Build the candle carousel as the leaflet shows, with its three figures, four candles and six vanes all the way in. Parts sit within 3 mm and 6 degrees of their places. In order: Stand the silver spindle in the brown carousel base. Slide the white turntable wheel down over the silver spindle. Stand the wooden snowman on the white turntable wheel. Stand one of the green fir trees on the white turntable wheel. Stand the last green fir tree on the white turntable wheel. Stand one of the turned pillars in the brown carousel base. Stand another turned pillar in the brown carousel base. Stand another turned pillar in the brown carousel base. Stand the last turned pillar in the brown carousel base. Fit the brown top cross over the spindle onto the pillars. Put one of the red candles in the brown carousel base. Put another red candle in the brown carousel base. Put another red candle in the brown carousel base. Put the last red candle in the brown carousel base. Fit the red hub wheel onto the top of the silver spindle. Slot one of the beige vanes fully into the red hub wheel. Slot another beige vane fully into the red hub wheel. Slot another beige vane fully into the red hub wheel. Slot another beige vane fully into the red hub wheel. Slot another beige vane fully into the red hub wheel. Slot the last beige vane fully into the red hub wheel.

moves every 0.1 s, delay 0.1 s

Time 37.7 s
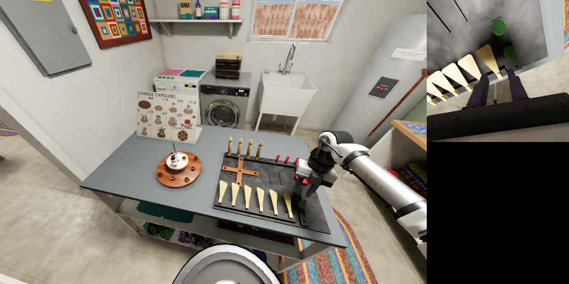C542 R585629319490598483589501454035e590571238

R509507497
hold
hold
hold
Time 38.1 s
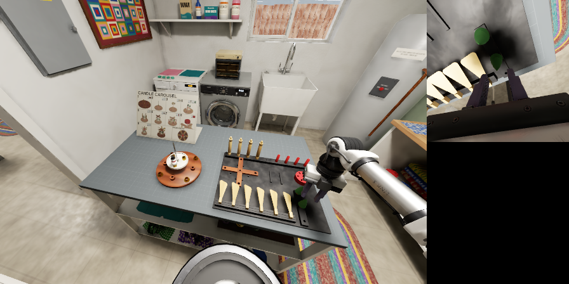C542 R591633317491598482588500453035e591573237

R500507500
R500514501
R499520501
R499520500
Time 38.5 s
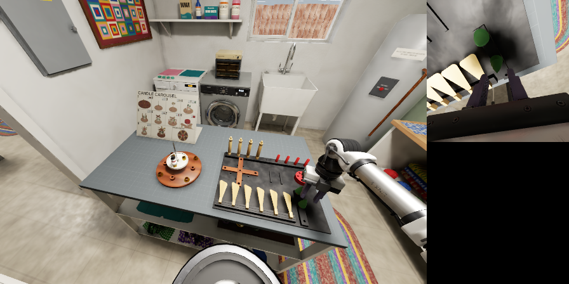C542 R591635317491598482588500453035e591574237

R500517500
R500512500
hold
R500502500501500499500
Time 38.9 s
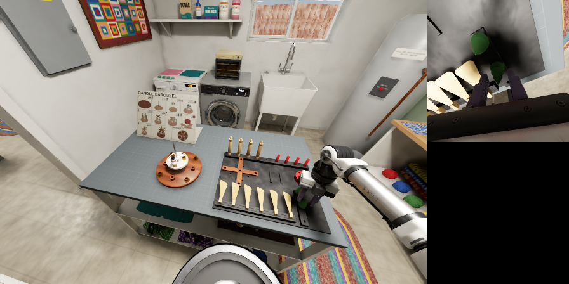C542 R591642317491598482588500453035e591577237

hold
R500500500500500500465
hold
hold
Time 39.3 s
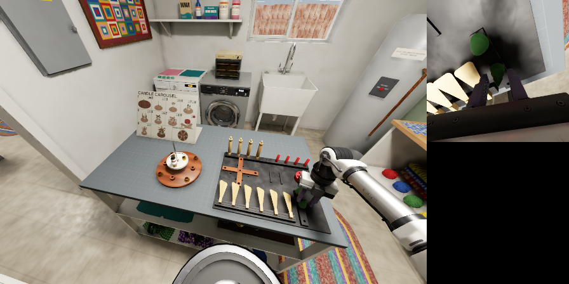C542 R591643317492598483588499453035e591578237

hold
hold
hold
hold
hold
